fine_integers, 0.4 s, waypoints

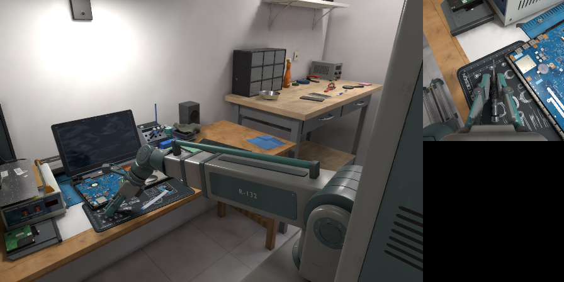R 692 192 23, 32 56 -76, 87 -50 0, 15. Base. Camera -76 458 576, 67 -63 -38, -68 -73 1
69209,19211,2328,-23071,-13344,-8443,1548,0,0,0

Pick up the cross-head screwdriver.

69366,19303,2216,-25158,-14539,-4895,1546,0,0,0
